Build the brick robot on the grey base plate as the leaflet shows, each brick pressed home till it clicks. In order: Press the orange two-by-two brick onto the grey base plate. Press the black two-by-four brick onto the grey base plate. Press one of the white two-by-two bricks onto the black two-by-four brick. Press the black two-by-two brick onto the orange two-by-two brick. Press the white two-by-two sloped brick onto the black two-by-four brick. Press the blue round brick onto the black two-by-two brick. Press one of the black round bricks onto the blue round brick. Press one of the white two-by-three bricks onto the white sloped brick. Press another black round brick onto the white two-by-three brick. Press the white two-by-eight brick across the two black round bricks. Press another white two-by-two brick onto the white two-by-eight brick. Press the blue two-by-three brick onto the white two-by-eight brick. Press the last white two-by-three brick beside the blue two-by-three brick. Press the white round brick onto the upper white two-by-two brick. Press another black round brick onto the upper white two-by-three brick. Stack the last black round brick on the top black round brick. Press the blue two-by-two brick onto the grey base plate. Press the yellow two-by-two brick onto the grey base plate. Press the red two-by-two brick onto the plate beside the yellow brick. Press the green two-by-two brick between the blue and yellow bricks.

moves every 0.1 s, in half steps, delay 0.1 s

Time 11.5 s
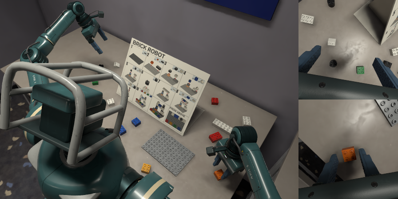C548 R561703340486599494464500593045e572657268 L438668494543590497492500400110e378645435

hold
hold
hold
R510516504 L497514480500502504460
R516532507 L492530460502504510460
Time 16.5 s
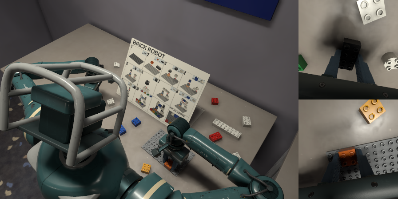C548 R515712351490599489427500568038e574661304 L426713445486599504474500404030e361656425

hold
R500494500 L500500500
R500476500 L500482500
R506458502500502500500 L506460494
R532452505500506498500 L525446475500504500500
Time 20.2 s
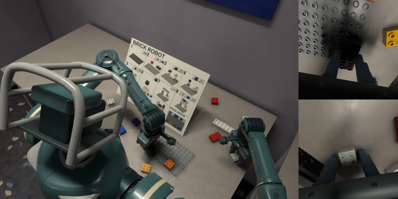C548 R584714360500600500471500596045e575660285 L495710372490599512430501428030e457641425

L498502502
L498502500
L500502498
L502502496
L504502498
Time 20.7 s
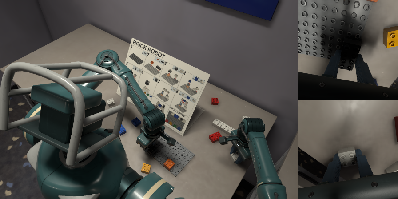C548 R584714360500600500471500596031e575660285 L495711372490599512430501428030e457642425

L502502502
hold
hold
L498504502
hold
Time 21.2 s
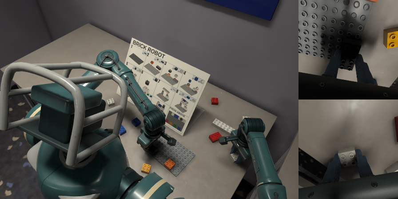C548 R584714360500600500471500596031e575660285 L495711372490599512430501428030e457642425

L498506500
L498512500
L498520500
L498528500
L498532500
hold
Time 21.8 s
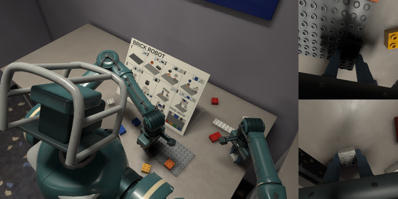C548 R584714360500600500471500596031e575660285 L495712372490599512430502428031e458642425

hold
hold
L498512500
L498502500498500500511
L498500500
hold
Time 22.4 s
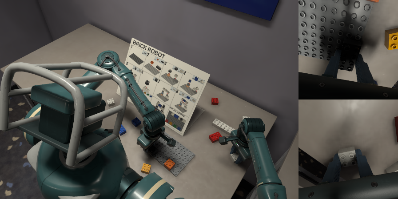C548 R584714360500600500471500596031e575660285 L495712372490599512430502428036e457643425

hold
R500498500 L500496500
R498482500 L500476500
R490464500500502500500 L498456502500498502500
R462454504500512500500 L481446511502490504500
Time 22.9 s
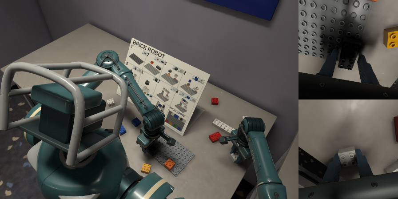C548 R584713360500600500471500596031e575660285 L495710372490599511430501428041e457642425

R432456509500524500500 L463448520504480504503e468460508
R409466510500532500500 L449464526506472506500
R403476509500536500500 L441484529506468510500
R399484511500536500500e501488526 L436494533506466510500
R397488511500536502500e500488534 L436498531506464510500
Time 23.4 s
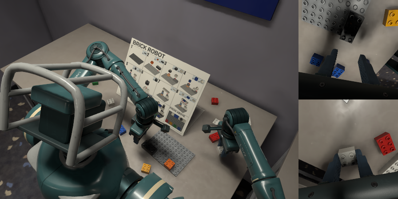C548 R565702362501600500494500600031e575657287 L485699377483598512446501416044e448634429

R397490511500536502500e500490540 L439498529504466510500
R397492511500536500500e498488552 L438500531503466512500
R401492511500536500500 L438502531503466512500
R399492511500538502500 L439502529501466512500
R397492511500536502500 L439502527501466512500
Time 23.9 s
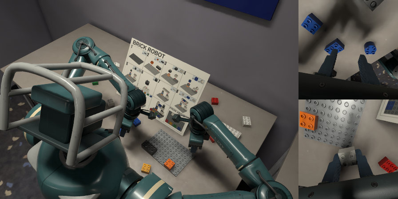C548 R537700364501600500527500596031e575653300 L467699386471595508477501403044e433633435

R397492511500536500500 L437502529501464512500
R399496511500536500500 L439502529500466510500
R399502509500536500500 L439502529500466510500
R410512508502534500500e466486575 L439504527499466512500e422508504
R426520509502528502500 L441504527499466512500
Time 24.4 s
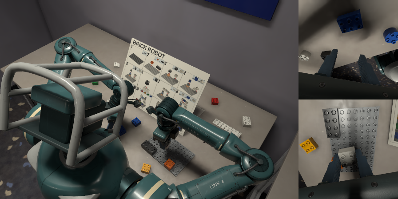C548 R509698367501600499558500582031e569650322 L450699394461592496510500400044e412636440

R456526506500516502500 L441506527497466512500
R482530503 L441508527498466510500
R496520500 L445508523498468510500
L451510522498472510500
L463516518498480506500
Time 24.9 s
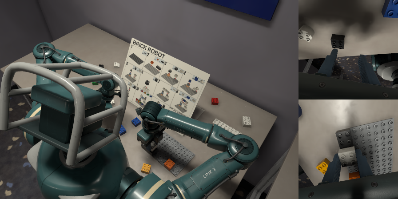C548 R498705368500600500568500573031e564651331 L434701401456588480541500409044e389642438

L473520513498486504500
L486512507
L496504502
hold
hold
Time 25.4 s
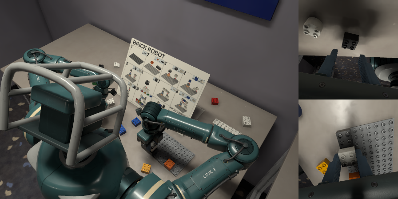C548 R498705368500600500568500573031e564651331 L428704403456586473552500414044e380647436

R500506500500502500500 L498524502
R500512498500502502500 L498546504
R500514498 L498544504
R500512500 L500528502500502500476
L500516500
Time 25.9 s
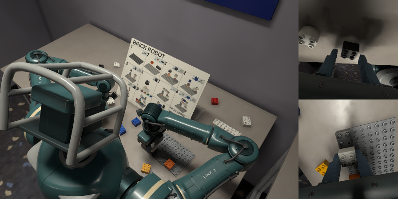C548 R498707368499600500569501573031e565653331 L427712404456586473551500414044e381650437

R498502500
L500502500
R500502498
hold
R502504500
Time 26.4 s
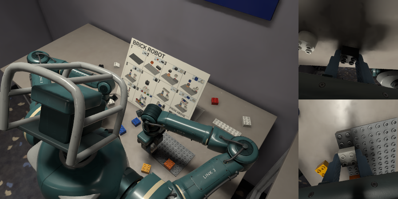C548 R498707368499600500569501573031e564653331 L427714404456586474551500414031e381650437

hold
R500506500
R500514500
R500522500
R500520500
hold
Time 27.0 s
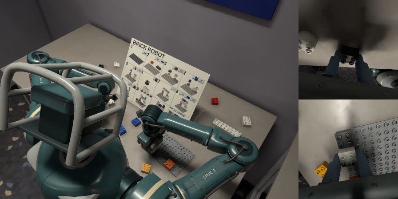C548 R498708368499600500569501573031e565654331 L427714404456586474551500414031e381650437

hold
R500510500
R500502500500500500511
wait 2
R500498500
R500494500 L500498500
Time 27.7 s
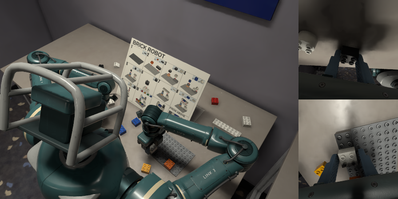C548 R498708368499600500569501573042e564654331 L427714404455586474551500414031e381650437

R500476500 L502480500e498486498
R506458498500502500500 L506458496e500478498
R529450485498510500500 L529444483500496500500e528468505
R555452471496518498504 L556440467500494500500
R578470458494524496500 L576452454500494502500
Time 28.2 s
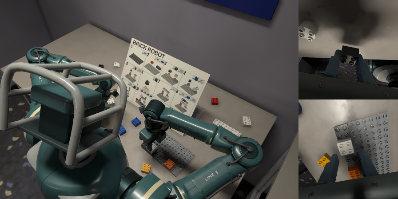C548 R502699365500600499572501569043e566650328 L432704401457586473552500415031e383646437

R586488452492528494500 L585470446498492502500
R590496450492532494500 L591484444498490500500
R593498448492532494500 L593490442498490498500e610476499
R593502448492532496500 L593494442498492500500e611480491
R595502448492532496500 L597496442500490500500e611484483
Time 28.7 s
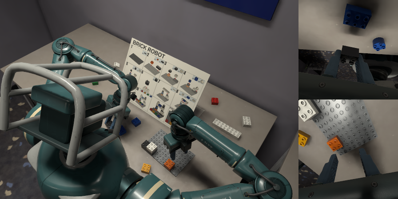C548 R527696352503600492589501546046e574649303 L455697387458586470558500419031e411636440

R595504448490532496500 L597498442500490498500
R591504448490532496500 L593498444498492498500
R582504452492530496500e491506426 L593498444498492500500
R576504458492526498500e491504440 L595498442500490500500
R560504467494518498500e492506456 L597498442500490498500
